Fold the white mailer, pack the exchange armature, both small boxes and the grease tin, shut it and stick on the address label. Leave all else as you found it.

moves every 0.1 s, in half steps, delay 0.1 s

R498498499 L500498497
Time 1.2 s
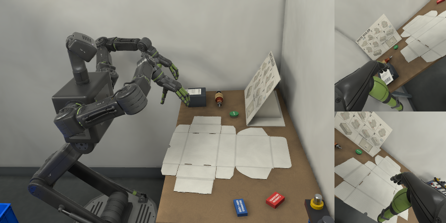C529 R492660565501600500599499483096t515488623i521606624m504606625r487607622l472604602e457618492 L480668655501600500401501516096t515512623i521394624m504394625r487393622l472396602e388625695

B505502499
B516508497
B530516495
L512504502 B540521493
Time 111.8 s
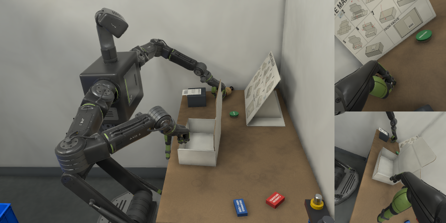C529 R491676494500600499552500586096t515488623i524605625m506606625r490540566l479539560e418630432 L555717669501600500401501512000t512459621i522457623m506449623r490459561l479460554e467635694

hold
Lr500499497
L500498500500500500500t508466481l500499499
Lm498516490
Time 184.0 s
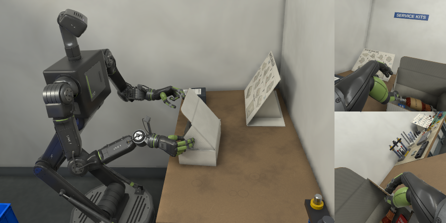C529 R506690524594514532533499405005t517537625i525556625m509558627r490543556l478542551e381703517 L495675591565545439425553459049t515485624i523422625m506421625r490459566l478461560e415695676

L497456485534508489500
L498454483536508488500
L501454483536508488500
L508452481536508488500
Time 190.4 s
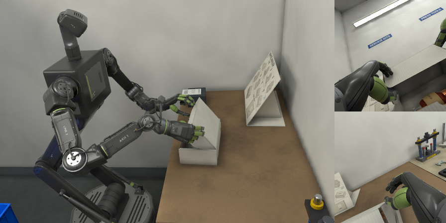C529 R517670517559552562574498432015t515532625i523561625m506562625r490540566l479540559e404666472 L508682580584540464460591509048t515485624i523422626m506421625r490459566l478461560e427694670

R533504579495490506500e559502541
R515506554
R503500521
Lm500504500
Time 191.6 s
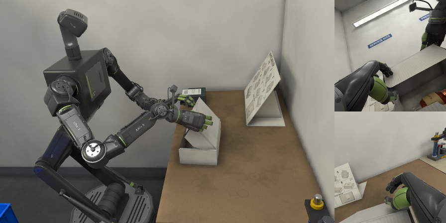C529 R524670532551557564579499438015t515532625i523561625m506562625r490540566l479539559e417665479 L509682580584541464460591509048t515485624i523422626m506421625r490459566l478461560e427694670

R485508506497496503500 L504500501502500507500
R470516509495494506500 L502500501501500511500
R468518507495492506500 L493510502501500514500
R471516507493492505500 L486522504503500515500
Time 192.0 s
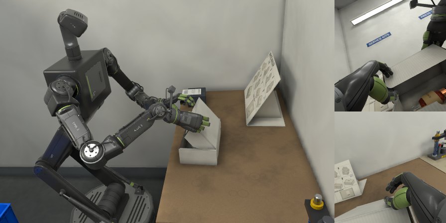C529 R521672533547560564581500441014t516533625i523561625m506562625r490540566l479539559e415665478 L508682580582544464456589510047t515485624i523422626m506424625r490459566l478461560e427693670

R474516507493492505500t499499500 L482530506503500515500
R476516507493492505500 L483534504503500515500m500500501
R476518507493492505500 L486534504504500514500
R476518507495492503500t498498500 L488534505506500515500m500498501
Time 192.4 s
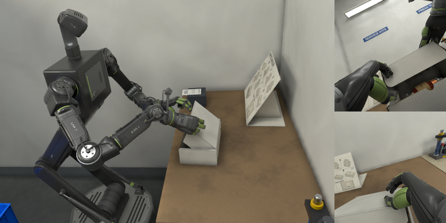C529 R515676535541565564584500446013t516534624i523561625m506562625r490540566l479539559e413664476 L504688581577553465447584512046t515485624i523422626m506425625r490459566l478461560e425693672

R481516505495492503500t498497500 L491530505504500517500
R483514504493492505500 L492524504503500515500m499497501
R486514504492492504500t498496500 L495522503501498511500m499497501
R489514504493492502500 L496524502501498508500m499496501
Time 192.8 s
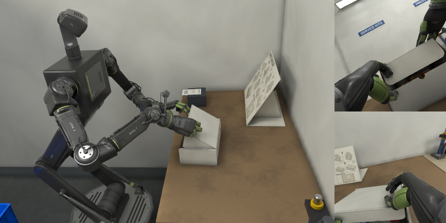C529 R511680536535569563587500451012t516534624i523561625m506562625r490540566l479539559e411664474 L501694582571561466439578514047t515485624i523422626m506424625r490459566l478461560e424693673

R489514504495492503500t497496501 L495524503m500496501e497500503
R489514504493492505500t497496501 L495524503m500496501
R489516504492492504500 L491522505m500496501
R490516502492492504500t497495501 L486520507
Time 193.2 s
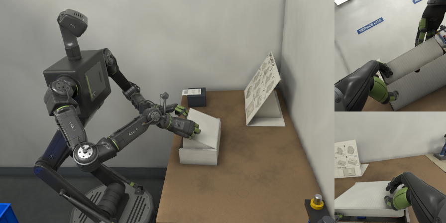C529 R509683536530573562590500456013t516534624i523561625m506562625r490540566l479539559e410663474 L499700582570563466438577514047t515485624i523422626m506423625r490459566l478461560e422694673

R490516502492492504500 L477518509
R490518502493494502500e499492494 L466512511m500496501
R489520504496496502500t496495501e495498496 L457504511m500499500
R487520503 L451498512m500502499
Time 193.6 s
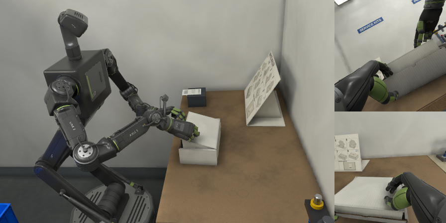C529 R507687536526576559592500460013t516533624i523561625m506562625r490540566l479539559e410662473 L494703584570563467437577514049t515485624i523422626m506419626r490459566l478461560e417695675

R489520504 L456498510
R492520504 L465500508
R493520502 L474498507
R493520502m500499500 L482498506
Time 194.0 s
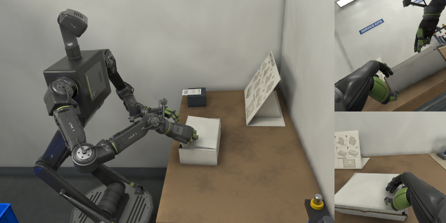C529 R505692537525577559592500461017t513530625i523561625m506562625r490540566l479539559e408664473 L484703586570563467437577514048t515485624i523422626m506421625r490459566l478461560e411694678

R495518503t501501500 L486498504
R496514502t503503500 L490498502
R496510502m500498499 L492498501e503498505
R499508502t502502499 L493500502
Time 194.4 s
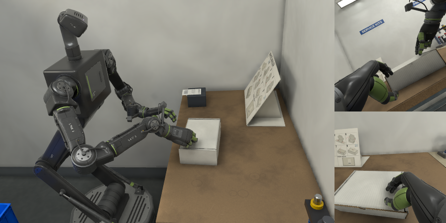C529 R505696537525577559592500461016t514530625i523561625m506562626r490540566l479539559e407666473 L482703586570563467437577514048t515485624i523422626m506421625r490459566l478461560e409694679

R499504502
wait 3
R499502502m500499501
hold
hold
L500498500
hold
hold
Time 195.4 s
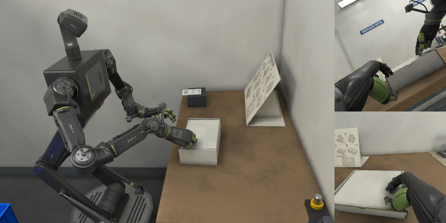C529 R505696537525577559592500461014t515532624i523561625m507561625r490540566l479539559e407666473 L481703586570563467437577514048t515485624i523422626m506421625r490459566l478461560e409694680

hold
R507478488t500503500i500495500m499495500 L510480513504494498500t500489500i500510500m500511500
R520456470 L521462528508486496500t500495500i500503500m500502500
R534448453t500504501i500495500m500494500 L526456534509484495500i500504500m500503500
R540458442t500503501i500494500m500495500 L526456534509484495500t500497500i500505500m500505500
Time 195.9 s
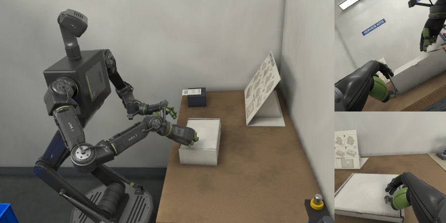C529 R507692534525577559592500461009t515534624i523558626m506557625r490540566l479539559e408663472 L484699589572563472437577513036t515478624i523428626m506427625r490459566l478461560e410694680

R543466435t500504500i500494500m500495500 L526456534509484495500m500505500
R542472436t500506500m500496500 L524460530508484494500m500505500
R527482460t500506500 L515474520i500502499
R507492488t500503500 Lt500490498i500505498m500505498r500500499l500499498
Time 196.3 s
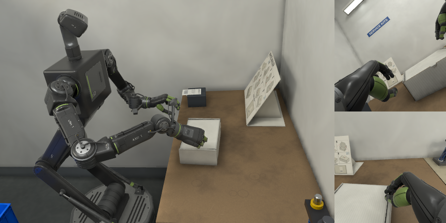C529 R517684519525577559592500461000t515539625i523551626m506551626r490540566l479539559e411657471 L490690598578562486439579510029t515476624i523433626m506432625r490459566l478461560e413693679

Rt500506498i499497499m500497499 Lt500497499i500501499m500502499r500501500l501500500
Rt501509496i499495498m500495497r500501498l500500498 Lt500492499i500503500m500504499r500500498l501500499
R499498502t501510496i499494498r500500497l501500497 Lt500503501i500497501m500498501r500500501l500500501
Rt500503499i500498499m500499499r500500497 Ll500500501
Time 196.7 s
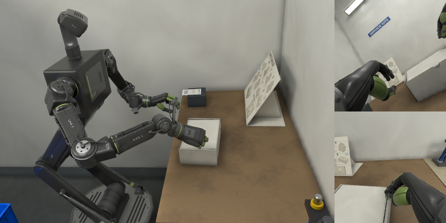C529 R517684519525577559592500461000t515542624i523550625m507550625r490541565l478539558e411657471 L490689598578561486439579510018t515469623i523436625m506436624r490460565l479461559e413693680

Rt500503499r500500497l501501498
Rl500501498 B500500505
Rm499498499r500501498 Lt500501500 B499499519
L499498502 B498499537
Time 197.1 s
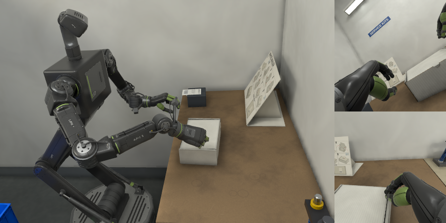C529 R518684520524577559592500462000t515541624i524550625m507550625r490540561l479540555e412657471 L490689599578562487439579510025t515473624i523433625m506433625r490460566l479461560e413693680

B497498551
Rm500498499 B496498556
B496498552
B498499539
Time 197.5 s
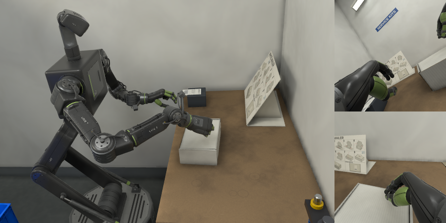C529 R525684542515577562597500476000t515541624i524550625m506550625r490541561l479540555e426657476 L486690616579562499438579500025t515473624i523433625m506433625r490460566l479461560e399693683

B499500520
hold
hold
hold
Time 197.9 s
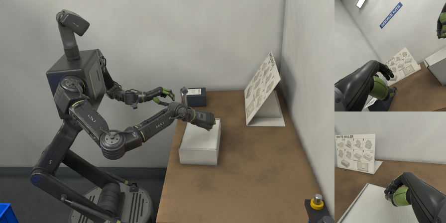C529 R527684550511577563598500482000t515541624i524550625m506550625r490541561l479540555e434657480 L484690622579562503439579497025t515473624i523433625m506433625r490460566l479461560e391693685

hold
hold
R491498482500504500500 L497494539500494497500
R485498462500508500500 L496490577501490493500
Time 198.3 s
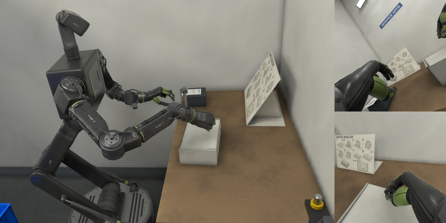C529 R527684550512577563598500481000t515541624i524550625m506550625r490541561l479540555e434657480 L484689622579561503439579497025t515473624i523433625m506433625r490460566l479461560e391693685

R481496454500510500500 L494490593501488493500e473456561
R481496454500510500500 L495490591501486493500e476454558
R481498454500508500500 L495490591502486494500e477452553
R481498454500508500500 L496490590502486494500e477448551
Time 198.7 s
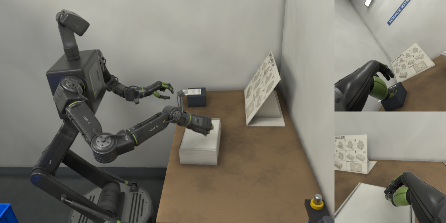C529 R523684539516577562597500474000t515541624i524550625m506550625r490541561l479540555e428655475 L483687643581557511444582492025t515473624i523433625m506433625r490460566l479461560e385685696

R481496454500510500500 L496490590501486493500e479446548
R483496455500510500500 L496490590502486491500
R483498455500508500500 L498496584502488494500
R481498454500510500500 L506504575502488494500
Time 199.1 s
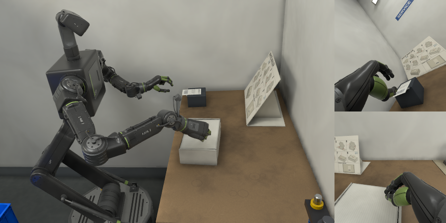C529 R520684529521577561595500467000t515541624i524550625m506550625r490541561l479540555e421653469 L482685662583553520449585488025t515473624i523433625m506433625r490460566l479461560e380673707

R481498454500510500500 L518518556501490496500
R484498456500508500500 L525530539500492497500
R490500474 L518522520
R496498492
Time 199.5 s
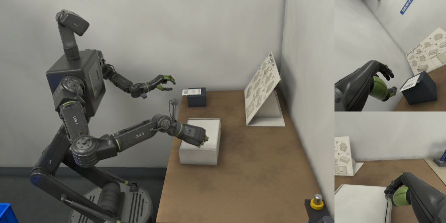C529 R517684519525577559592500461000t515541624i524550625m506550625r490541560l479540555e414651465 L486690674583550525452586485025t515473624i523433625m506433625r490460566l479461560e379670709

hold
hold
L513528500501500498500e509518489
L526558500e514538473
L533558501e517540470
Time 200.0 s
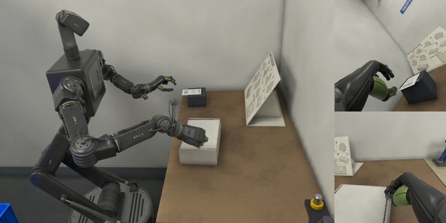C529 R517684519525577559592500461000t515541624i524550625m506550625r490541561l479540555e414650464 L488693674583550526452587485025t515473624i523433625m506433625r490460566l479461560e380672708

R500498500 L534538499e519532474
L535520498502498501500e523524478
L534510497
L534504497500500500500
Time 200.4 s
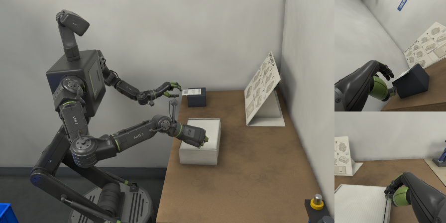C529 R517684519524577559592500461000t515541624i524550625m506550625r490541561l479540555e414650464 L495702674583550526453587485025t515473624i523433625m506433625r490460566l479461560e384679702

L530500498
L516496500
L503496500
hold
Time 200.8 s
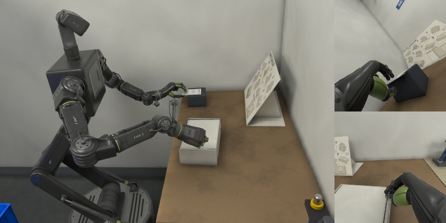C529 R517684519524577559592500461000t515541624i524550625m506550625r490541561l479540555e414650464 L502703673583550526452587485025t515473624i523433625m506433625r490460566l479461560e388682699

hold
Lt500496500i500504500m500504500
hold
Lt500496500i500504500m500505500
Lt500497500i500504500m500505500
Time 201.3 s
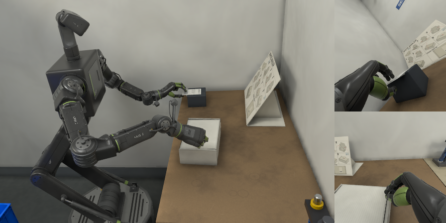C529 R517684519524577559592500461000t515541624i524550625m506550625r490541561l479540555e414650464 L502703673583550526452587485020t515471624i523436625m506436625r490460566l479461560e388682699

Lt500497500i500504500m500504500
Lt500497500i500505500m500505500
Lt500497500i500505500m500505500
Lt500497500i500503500m501500500
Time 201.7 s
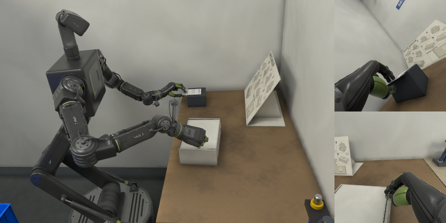C529 R517684519524577559592500461000t515541624i524550625m506550625r490541561l479540555e414650464 L501703673583550526452587485011t515467624i523441625m506441625r490460566l479461560e388682699

Lt499497501i500499500m500499500
Lt499496500
Lt500495500
Lt500494500
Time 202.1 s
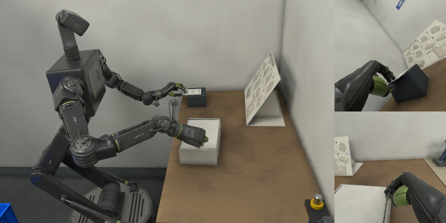C529 R517684519524577559592500461000t515541624i524550625m506550625r490541561l479540555e414650464 L501703673583550526452587485007t515463625i524441626m506441626r490460566l479461560e388682699

hold
Lt500498499i500503499m500502499
Lt501494497i499505498m500505498r500500498l500500498
Lt501493497i499506499r500500497
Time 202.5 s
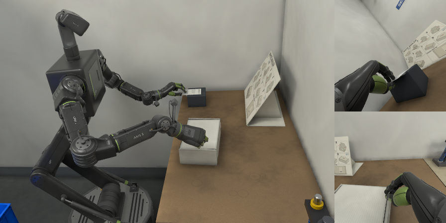C529 R517684519524577559592500461000t515541624i524550625m506550625r490541561l479540555e414650464 L501703673583550526452587485003t515459625i524441626m506441626r490460566l479461560e388682699

Lt501491497i499506499m500507498r500500497l501500497
Lt501491497i499506499r500500497
Lt501490496i499507498m499508497r500500497l501499498
L497500500t501489496i499507497l500499498
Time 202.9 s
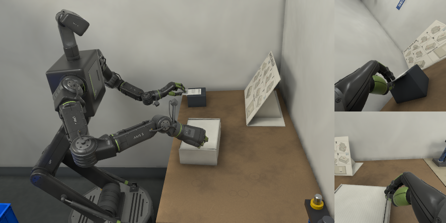C529 R517684519524577559592500461000t515541624i524550625m506550625r490541561l479540555e414650464 L501702673583549527453587485000t515457624i523443626m507442626r490460563l479461557e388682699

L492494501t501489495i499507497m499509496r500499498
L483486502t501488495i499508497r500499498l500499498
L473478504
L466470503t501486495i498508497m500509496r500499498l500499498
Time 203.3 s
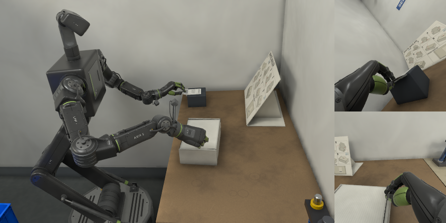C529 R517684519524577559592501461000t515541624i524550625m506550625r490541561l479540555e414650464 L501701673583550526453587485000t515456623i524444625m506443625r490459560l479460554e387681700

L466462503t502486494i498508497r499499498
L466452503t502485494i498509497m500508496l500499498
L469440503t502484493m499509496r500499498e491458534
L476430501
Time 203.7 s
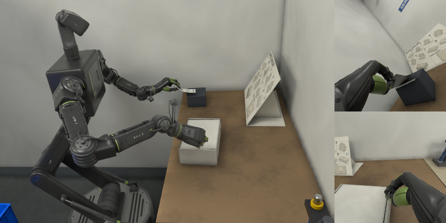C529 R517684519524577559592500461000t515541624i524550625m506550625r490541561l479540555e414650464 L493693674583550526452587485000t515455623i524445625m506445625r490458558l478459552e383675705

L488428490500502500500
L500434474
L511446455500504500500
L518460434500508500500
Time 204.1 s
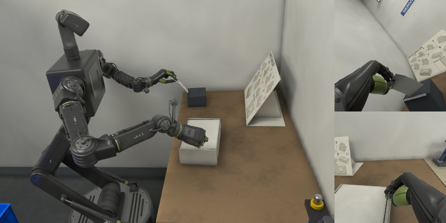C529 R517684519524577559592500461000t515541624i524550625m506550625r490541561l479540555e414650464 L491679672583550526452587486000t515455623i524445625m505445625r490457556l478458551e384669710

L523478415500510500500e545554454
L523488403500510497500e552562439
L521492398500510497500e553560432
L521492398500512500500e551552431
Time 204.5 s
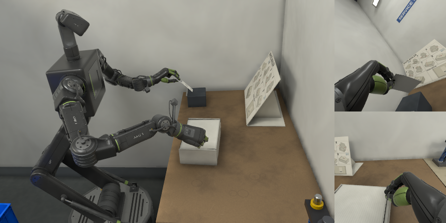C529 R517684519524577559592500461000t515541624i524550625m506550625r490541561l479540555e414650464 L496673654584550521451587489000t515455623i524445625m505445625r490457556l478458551e393680700

L523494400500512500500e551546428
L522494401498510499500e551538425
L520494400500510500500i498510496m500509495e549530424
L520494400500510500500e548524423
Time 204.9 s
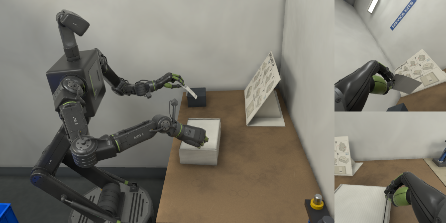C529 R517684519524577559592500461000t515541624i524550625m506550625r490541561l479540555e414650464 L501672631586550514451587492000t515455623i524445625m505445625r490457556l478458551e405691684

L522498401500508500500e545520420
L522500401500506500500e541516415
L521502398498504499500e540512411
L520504397e536506408
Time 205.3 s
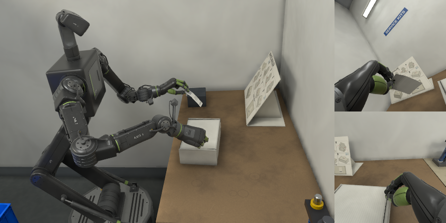C529 R517684519524577559592500461000t515541624i524550625m506550625r490541561l479540555e414650464 L507672609586550510450587495000t515455623i524445625m506445625r490457556l478458551e415695666

L521504398
L522504401499502502500
L520506400
L516506399e538474420
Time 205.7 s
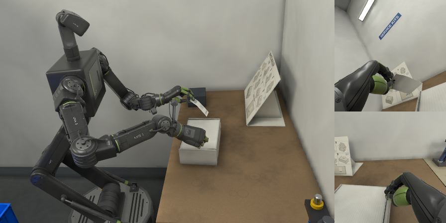C529 R517684519524577559592500461000t515541624i524550625m506550625r490541561l479540555e414650464 L511673589586550509451587496000t515455623i524445625m506445625r490457556l478458551e423696646

L510510400e555458434
L506514401e558448436
L496518401e549446431
L490518409e534448430
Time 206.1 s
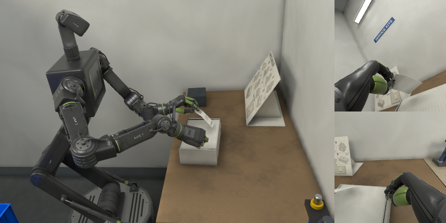C529 R517684519524577559592500461000t515541624i524550625m506550625r490541561l479540555e414650464 L515675566586550508450587496000t515455623i524445625m506445625r490457556l478458551e433688630

L490512446e518466453
L496502483t501485494
hold
hold
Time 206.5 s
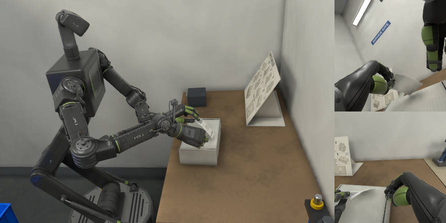C529 R517684518524577559592500461000t515541624i524550625m506550625r490541561l479540555e414650464 L514679550586550508451587495000t515455623i524445625m506445625r490457556l478458551e437680620

hold
hold
L497498503
hold
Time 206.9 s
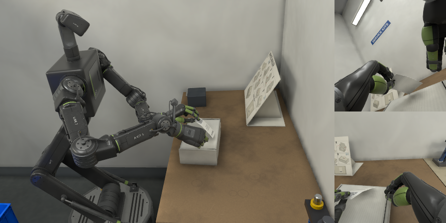C529 R517684519524577559592500461000t515541624i524550625m506550625r490541561l479540555e414650464 L514679550586550508450587496000t515456623i524445625m506445625r490457556l478458551e437680620

hold
L497498503
hold
L497498500501500498500
L496498499510498498500e509488495
